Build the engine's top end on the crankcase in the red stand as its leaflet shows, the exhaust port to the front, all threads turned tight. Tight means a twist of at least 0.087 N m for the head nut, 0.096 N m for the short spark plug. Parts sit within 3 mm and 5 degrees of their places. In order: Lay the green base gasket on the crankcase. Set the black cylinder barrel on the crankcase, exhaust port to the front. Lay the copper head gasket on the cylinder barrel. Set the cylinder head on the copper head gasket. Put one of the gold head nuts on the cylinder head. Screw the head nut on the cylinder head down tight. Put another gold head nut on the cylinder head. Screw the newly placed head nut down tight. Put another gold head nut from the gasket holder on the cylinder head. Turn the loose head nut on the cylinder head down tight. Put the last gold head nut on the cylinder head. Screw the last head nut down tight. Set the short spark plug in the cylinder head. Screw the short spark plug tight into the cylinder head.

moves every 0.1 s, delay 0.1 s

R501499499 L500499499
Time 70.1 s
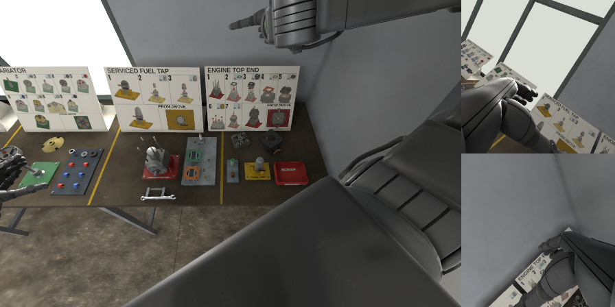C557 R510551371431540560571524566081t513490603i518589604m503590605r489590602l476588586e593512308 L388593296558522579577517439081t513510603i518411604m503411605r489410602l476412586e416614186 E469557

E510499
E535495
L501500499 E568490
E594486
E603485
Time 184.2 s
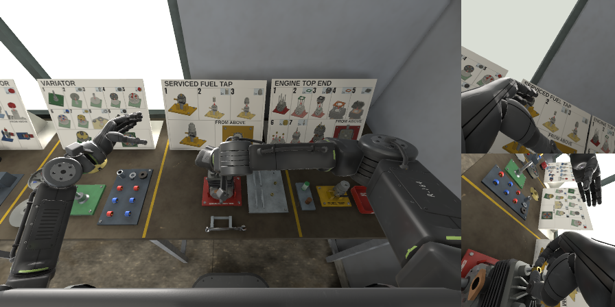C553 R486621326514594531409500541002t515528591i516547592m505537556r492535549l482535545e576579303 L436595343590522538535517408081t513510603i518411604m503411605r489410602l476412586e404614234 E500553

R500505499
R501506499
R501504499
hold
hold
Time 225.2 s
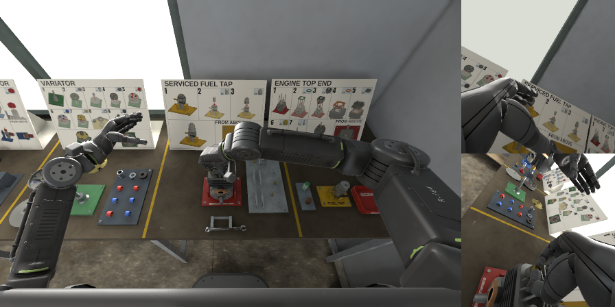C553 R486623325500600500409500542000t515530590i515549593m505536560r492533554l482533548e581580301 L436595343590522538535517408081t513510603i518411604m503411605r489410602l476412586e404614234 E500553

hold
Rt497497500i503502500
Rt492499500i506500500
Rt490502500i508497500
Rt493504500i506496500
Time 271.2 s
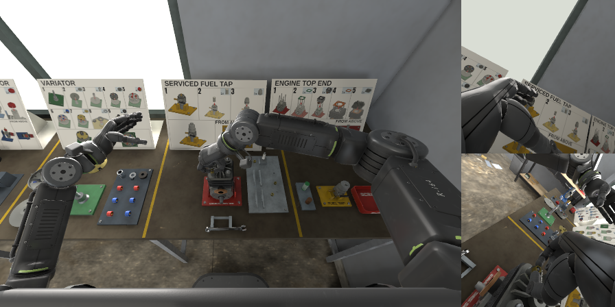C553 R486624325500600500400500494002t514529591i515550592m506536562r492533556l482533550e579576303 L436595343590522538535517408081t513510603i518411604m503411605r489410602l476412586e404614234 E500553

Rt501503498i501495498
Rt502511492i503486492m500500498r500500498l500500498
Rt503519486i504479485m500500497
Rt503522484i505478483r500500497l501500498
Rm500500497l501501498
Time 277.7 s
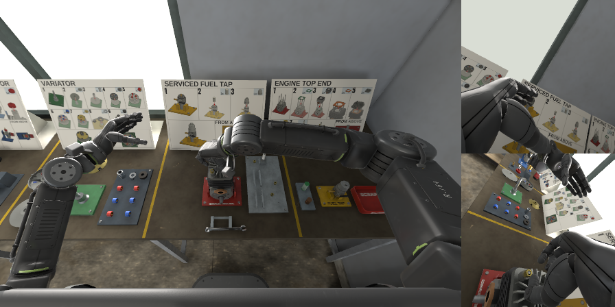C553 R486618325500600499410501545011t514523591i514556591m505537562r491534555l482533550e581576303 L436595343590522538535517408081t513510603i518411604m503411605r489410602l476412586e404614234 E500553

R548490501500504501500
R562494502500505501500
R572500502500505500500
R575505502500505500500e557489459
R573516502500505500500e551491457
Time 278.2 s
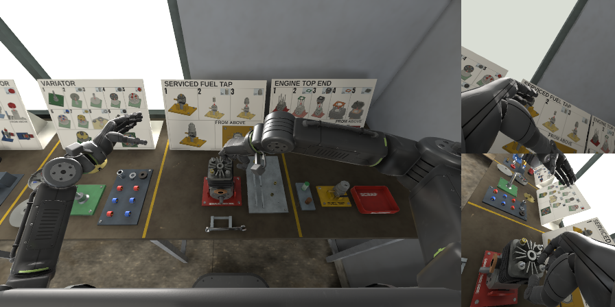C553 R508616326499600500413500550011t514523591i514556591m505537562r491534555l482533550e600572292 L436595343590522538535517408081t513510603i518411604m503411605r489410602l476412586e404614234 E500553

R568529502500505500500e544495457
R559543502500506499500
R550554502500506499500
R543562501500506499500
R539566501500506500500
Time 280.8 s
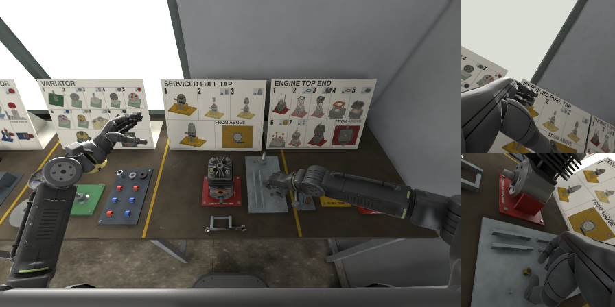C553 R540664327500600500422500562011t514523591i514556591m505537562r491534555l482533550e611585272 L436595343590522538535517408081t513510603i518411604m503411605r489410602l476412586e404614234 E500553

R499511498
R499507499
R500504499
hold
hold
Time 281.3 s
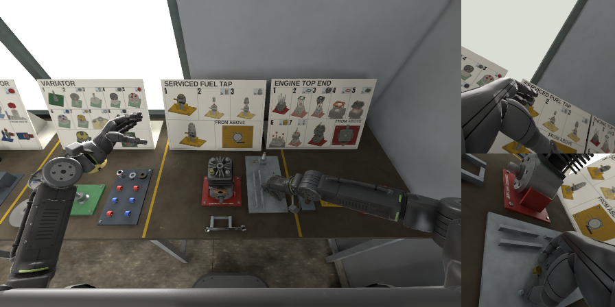C553 R539668326499600500422500562011t514523591i514556591m505537562r491534555l482533550e610588273 L436595343590522538535517408081t513510603i518411604m503411605r489410602l476412586e404614234 E500553

hold
R501500499i500501501
R501499499t501502500i500498501
Rt500505500i500496501
Ri500495500
Rt500503500i501495500
Rt500502500i500495500
Ri500495500
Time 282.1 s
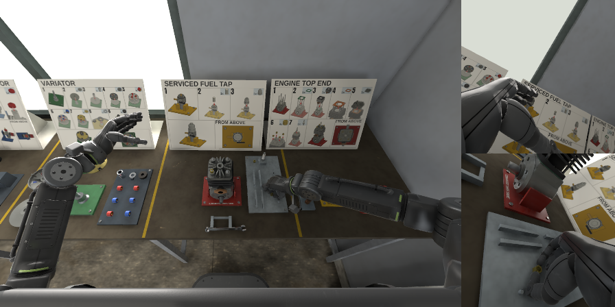C553 R540668326500600500422500562005t514527591i515551592m505537562r491534555l482533550e610588273 L436595343590522538535517408081t513510603i518411604m503411605r489410602l476412586e404614234 E500553

Rt500502500i500495500
Rt500499499i500499499
Rt501502498i501497498m500500499r500500499l500500499
Rt501505497i501495497m500500497r500500497l501500498
Rt501506497
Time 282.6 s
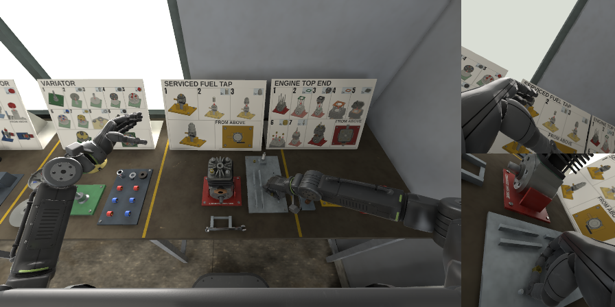C553 R540668326500600500422500562002t515528590i516547591m505537562r491534555l482533549e610588273 L436595343590522538535517408081t513510603i518411604m503411605r489410602l476412586e404614234 E500553

Rt501507497i501494497m500500497l501501498
Rm500500497r500500498l501500498
Rr500500498l500500498
Rm500500497r500500498l500500498
hold
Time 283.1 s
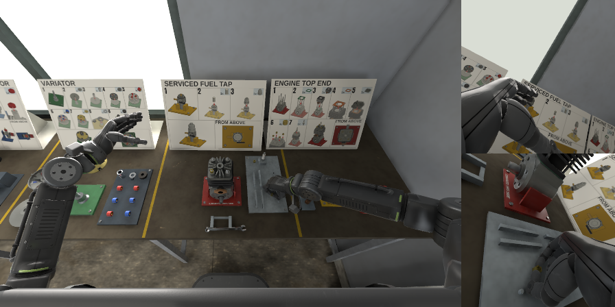C553 R540668326500600500422500562001t515528590i516547591m505537556r492534551l482533545e610588273 L436595343590522538535517408081t513510603i518411604m503411605r489410602l476412586e404614234 E500553

Rm500500498r500500498l500500498
Rm500500498r500500498
hold
R500499499
R500495499m500501499r500501499l500501499
R500490499e503493502
R500482499
R499474499
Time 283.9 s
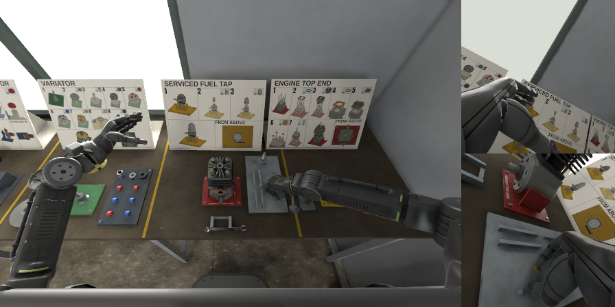C553 R540667326500600500422500562002t515528590i516547591m506538553r492534548l482534543e610587273 L436595343590522538535517408081t513510603i518411604m503411605r489410602l476412586e404614234 E500553

R495461500500499500500t500506498r500501499l500501499
R489450502500497500500
R483440504500495500500
R478436505500494500500
R475434505499493500500
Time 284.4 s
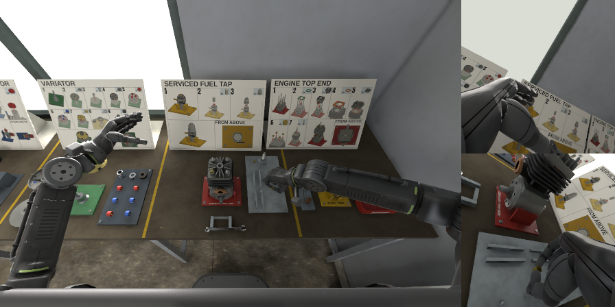C553 R536650327500600500420500560002t514528590i516547591m506538553r492535547l481535542e613579275 L436595343590522538535517408081t513510603i518411604m503411605r489410602l476412586e404614234 E500553

R473433505499493500500
R471433506500492500500e491477524
R467436507500491500500e486479528
R458446510500491500500e477483535
R449459512500491500500
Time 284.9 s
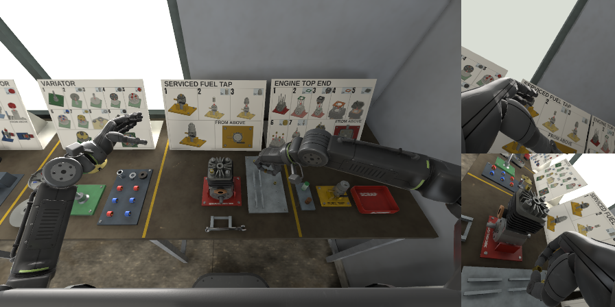C553 R527628330500600500415500553002t514528590i516547591m506538553r492536547l481535542e611573281 L436595343590522538535517408081t513510603i518411604m503411605r489410602l476412586e404614234 E500553

R441476514500492500500
R437490515500493500500
R441499514500494500500
R450503512500495500500
R467503507
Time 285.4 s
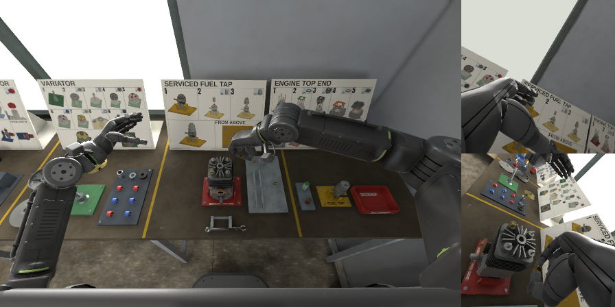C553 R506618335500600500410500544002t514528590i516547591m506538553r492536547l481535542e595572296 L436595343590522538535517408081t513510603i518411604m503411605r489410602l476412586e404614234 E500553

hold
hold
hold
R500500499
hold
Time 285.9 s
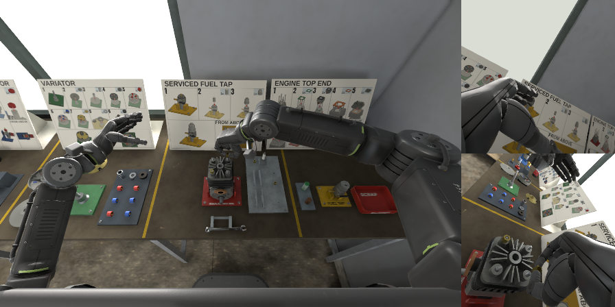C553 R497619337500600500409501541002t514528590i516547591m506538553r492536547l481535542e588573300 L436595343590522538535517408081t513510603i518411604m503411605r489410602l476412586e404614234 E500553

hold
R500503499
R500506500501500501500
R501508500
R501507499
R501505499
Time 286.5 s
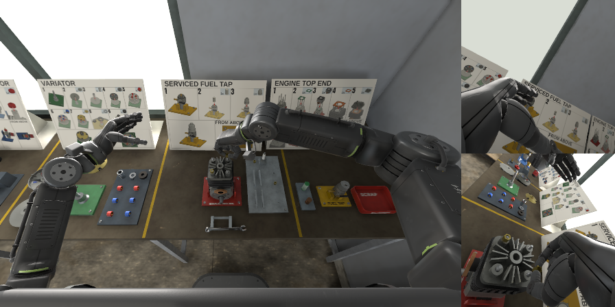C553 R497621337500600500409500541002t514528590i516547591m506538553r492536547l481535542e588574300 L436595343590522538535517408081t513510603i518411604m503411605r489410602l476412586e404614234 E500553

hold
hold
Rt502506498i501493497r500501500
hold
hold
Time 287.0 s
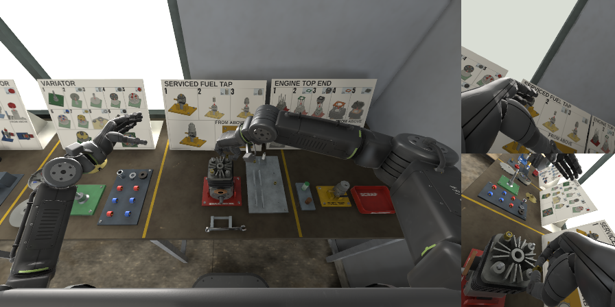C553 R497622337500600500409499541002t514528590i515547592m506538553r492536547l481535542e588575300 L436595343590522538535517408081t513510603i518411604m503411605r489410602l476412586e404614234 E500553

hold
hold
R501499499
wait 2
R502501498
R502503498
R502505498500500499500
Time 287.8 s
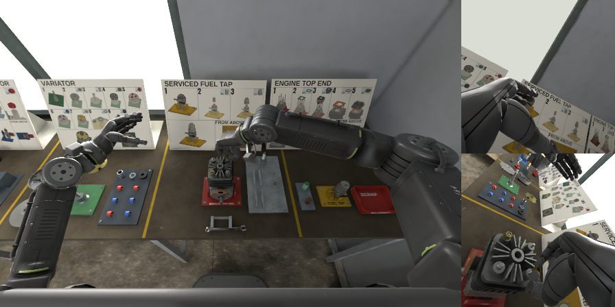C553 R497622337499600500409499541002t515528591i515546592m506538553r492536547l481535542e588575300 L436595343590522538535517408081t513510603i518411604m503411605r489410602l476412586e404614234 E500553

R501505499
hold
hold
hold
hold
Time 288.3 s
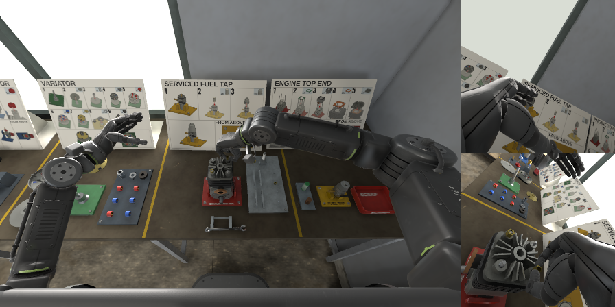C553 R498623337500600500409500541001t515529590i515547592m506538553r492536547l481535542e588576299 L436595343590522538535517408081t513510603i518411604m503411605r489410602l476412586e404614234 E500553

hold
Rt500503499i501496498
Rt500499500i500499500
Ri500501500
Rt500498500i500502500
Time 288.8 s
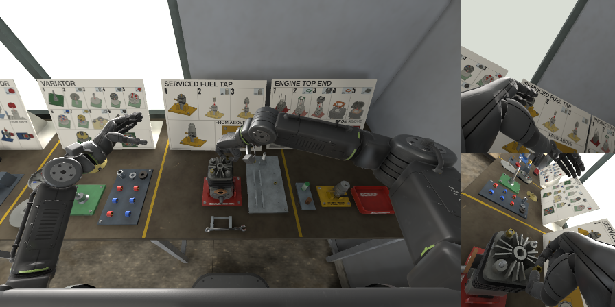C553 R498623337500600500409500541003t515527591i515547592m506538553r492536547l481535542e588576299 L436595343590522538535517408081t513510603i518411604m503411605r489410602l476412586e404614234 E500553

Rt500498500i500502500
Rt500497500i499503500
Rt500497500i499507500m500499503r500498502l501498502
Ri499505500m500499506r500499502l501498505
Rm500499506r500498505l500499503
Rt499500500m500500505r500500504l500501504
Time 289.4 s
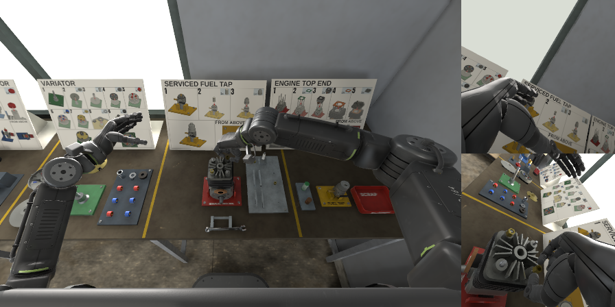C553 R498623337500600500409500541009t515524591i514555592m506536557r492535549l482533545e588576299 L436595343590522538535517408081t513510603i518411604m503411605r489410602l476412586e404614234 E500553

R501499498i500500499m500500504r500499503l500500503
R502498498r500500502l500499503
R503498498r500500502
Rr500500502
hold
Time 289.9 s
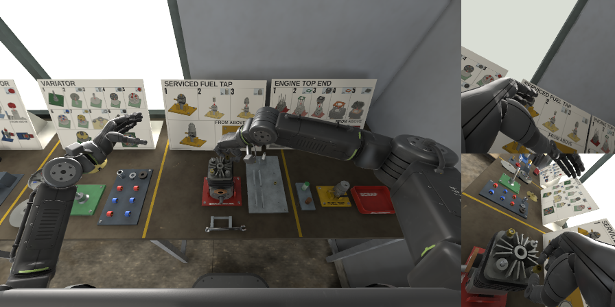C553 R498623337500600500409500541009t514524591i515555591m506536562r492534554l482533549e588575299 L436595343590522538535517408081t513510603i518411604m503411605r489410602l476412586e404614234 E500553

Rl501500501
hold
hold
Rt500505500i500495500
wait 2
Ri500495500
Ri500501500
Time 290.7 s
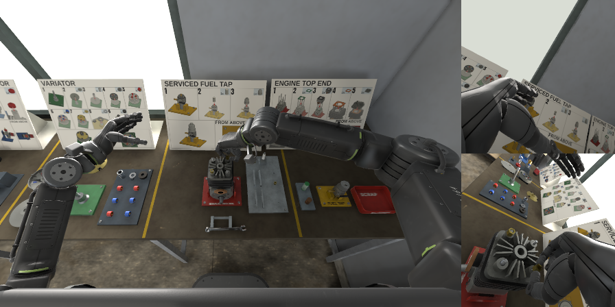C553 R498623337500600500409500541003t514528591i515551592m506536562r492534555l482532550e588575299 L436595343590522538535517408081t513510603i518411604m503411605r489410602l476412586e404614234 E500553

Rt500502500i500501500
Rt500503500
Rt500504500
Rt500499500i500499500
Rt501501498i501497498l500500499
Rt501504497i501494497m500500498r500500498l500500498
Rt501506497i501493497m500500497
Rr500500498l501500498
Rm500500497r500500498l501500498
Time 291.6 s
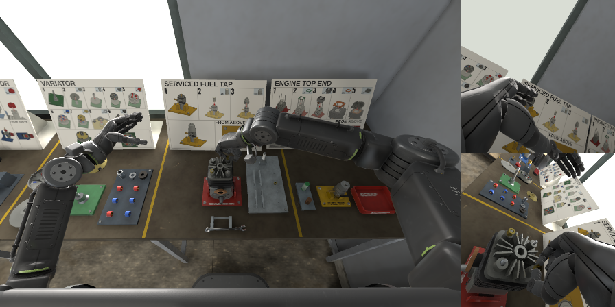C553 R498623337500600500409500541000t515531590i515550591m506536560r492534553l482533548e588575299 L436595343590522538535517408081t513510603i518411604m503411605r489410602l476412586e404614234 E500553

Rr500500498
Rm500500497r500500498l500500498
Rr500500498l500500498
hold
Rm500500497r500500498l500501498
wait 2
Rm500501499r499501498l500501499
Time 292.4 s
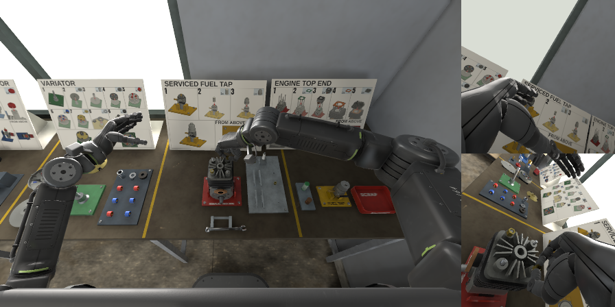C553 R498623337500600500409500541000t515531590i515550591m506537554r492534549l482533544e588575299 L436595343590522538535517408081t513510603i518411604m503411605r489410602l476412586e404614233 E500553

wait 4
Rt501503498i501497498m500500501r500500501l500500501
Rt500496500i500504500m500500502r500500502
Rt499496500i501505500r500499502l500499502
Rt495497500i504503500m500500502r500499502
Rt492500500i508499500m500500502l501500502
Rt491503500i508496500r500500502
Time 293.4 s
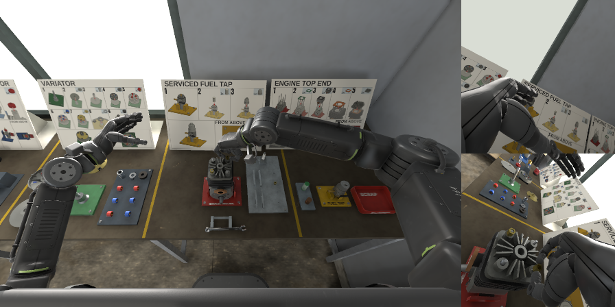C553 R498623337500600500409500541006t512527590i518554591m506537556r492534550l482533545e588575299 L436595343590522538535517408081t513510603i518411604m503411605r489410602l476412586e404614234 E500553

Rt494505500i505496500m500500502
Rt500506499i500494499l500500501
Rt505508498i496492497
Rt507509497i494491496
Rt507505499i496494498m500500501r500500501
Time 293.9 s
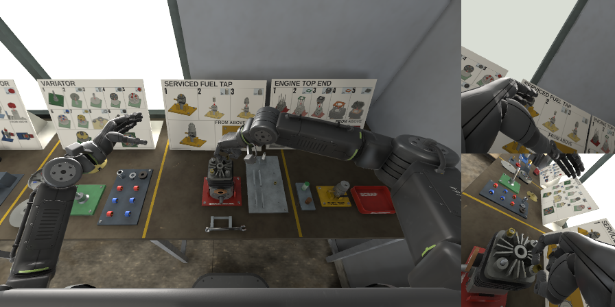C553 R498623337500600500409500541000t507534590i522546591m506537558r492534552l482534547e588575299 L436595343590522538535517408081t513510603i518411604m503411605r489410602l476412586e404614234 E500553

Rt507505498
Ri497494496
Rt507506497i496494496
Rt507506496l501500501
Rt507507496
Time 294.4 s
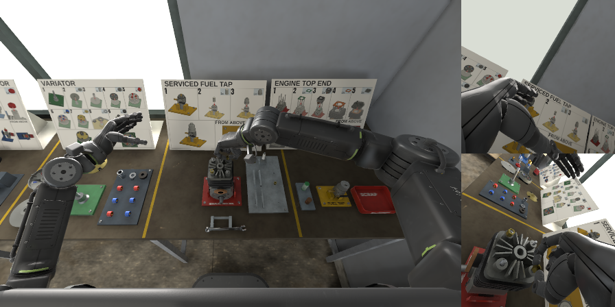C553 R498623337500600500409500541000t510532591i520548592m506537559r492534552l482534547e588575299 L436595343590522538535517408081t513510603i518411604m503411605r489410602l476412586e404614234 E500553

Rt506508495i497493495
Rt506508495
Ri499492496
Rt501499500i500501500
Rt501496500i500504500
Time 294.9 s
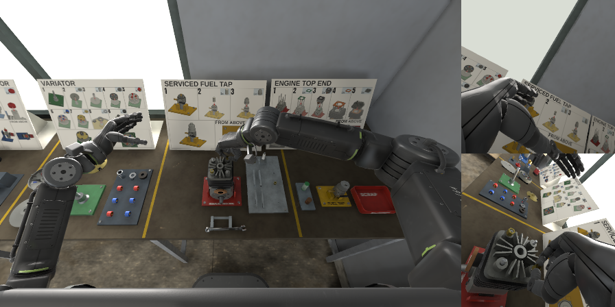C553 R498623337500600500409500541000t515531591i515550592m506537559r492534553l483534548e588575299 L436595343590522538535517408081t513510603i518411604m503411605r489410602l476412586e404614234 E500553

Rt500495500i499505500
Rt497497499i502503499
Rt493500500i506500500
Rt490503500i509497500
Rt491505500i507496500
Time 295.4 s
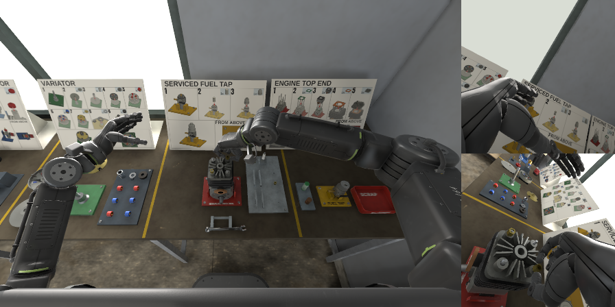C553 R498623337500600500409500541005t509528590i521553592m506537559r492534553l483534548e588575299 L436595343590522538535517408081t513510603i518411604m503411605r489410602l476412586e404614234 E500553

Rt497506499i503495499
Rt503507498i498493498
Rt507509497i495491497
Rt508506498
hold
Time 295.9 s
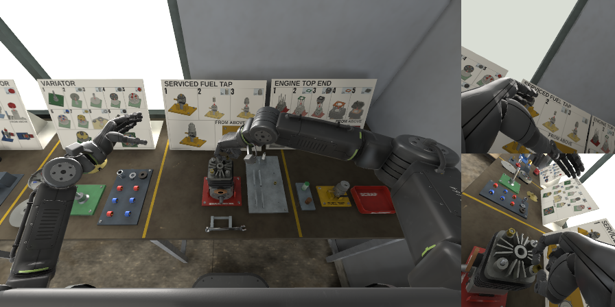C553 R498623337500600500409500541000t507534590i522547591m506537559r492534553l483534548e588575299 L436595343590522538535517408081t513510603i518411604m503411605r489410602l476412586e404614234 E500553

hold
Rt507505497i496494496
Rt507506496
Rt508506496i496494496
hold
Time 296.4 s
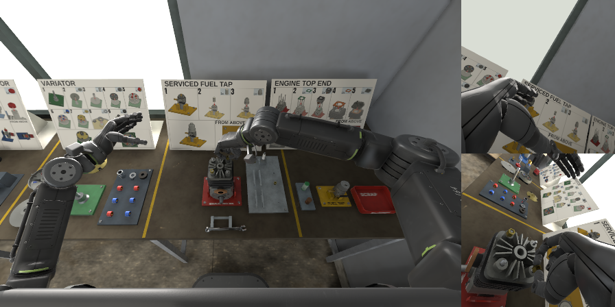C553 R498623337500600500409500541000t510532591i519549592m506537559r492534553l483534548e588575299 L436595343590522538535517408081t513510603i518411604m503411605r489410602l476412586e404614234 E500553

Rt506508495i498493496
hold
Rt502500499i499500499
Rt501497499i499503499
Rt501495500i499505500
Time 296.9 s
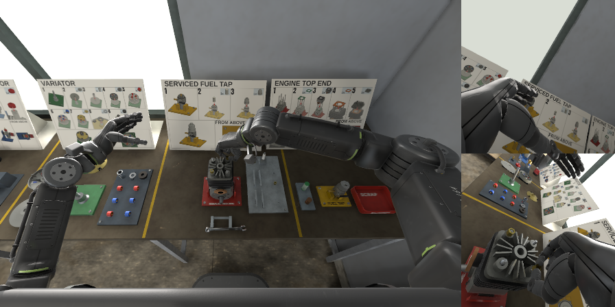C553 R498623337500600500409500541002t515530590i515551591m506537559r492534553l483534548e588575299 L436595343590522538535517408081t513510603i518411604m503411605r489410602l476412586e404614234 E500553

Rt499496500i500504500
Rt495498500i505501500
Rt491502500i509498500
Rt490505500i508496500
Rt494506500i504495500
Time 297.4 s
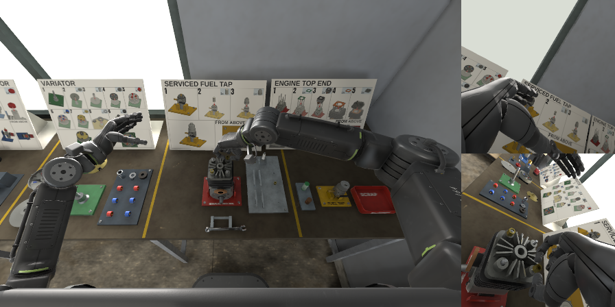C553 R498623337500600500409500541004t507529590i523552592m506537559r492534553l483534548e588575299 L436595343590522538535517408081t513510603i518411604m503411605r489410602l476412586e404614234 E500553

Rt500507499i499493499
Rt506508498i496491497
Rt508508497i495491496
Rt507504498i496495497
hold
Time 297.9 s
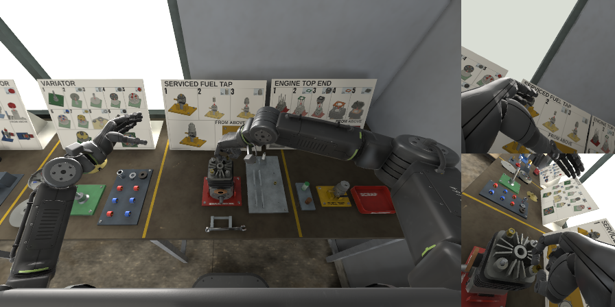C553 R498623337500600500409500541000t507535590i522546591m506537559r492534553l483534548e588575299 L436595343590522538535517408081t513510603i518411604m503411605r489410602l476412586e404614234 E500553

Rt507505497
Rt508506496i497494496
hold
Rt507507496i496493496
Rt506507496
